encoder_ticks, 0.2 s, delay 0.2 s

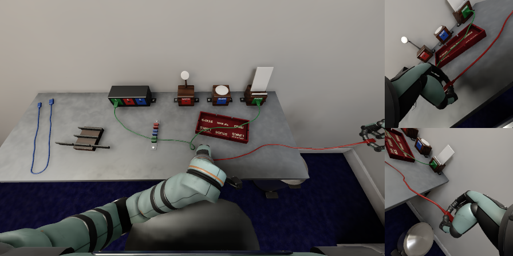R joints -8 48 49 117 -142 112 128, 335 -506 123, -1 4 -100, 98 21 0, 1, tips 16 27 90, 16 45 91, 6 38 53. L joints 25 -2 -59 126 45 -157 125, 305 -44 31, -2 -6 -100, -100 -4 2, 2, tips 15 -30 88, 15 -51 92, 5 -37 53. Torso joints 209. Base. Head 0 50. Camera 152 -3 514, 51 0 -86, 0 -100 0
1959,2595,2603,3381,427,3324,3501,1,16,27,90,16,45,91,6,38,53,2327,2027,1375,3481,2557,258,3468,2,15,-30,88,15,-51,92,5,-37,53,209,0,0,2048,2047,2616

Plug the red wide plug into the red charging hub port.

2000,2644,2586,3400,410,3355,3569,0,19,51,74,21,25,74,6,38,53,2336,1994,1510,3561,2671,175,3293,0,17,-49,78,20,-30,75,5,-37,53,209,0,0,2048,2047,2616
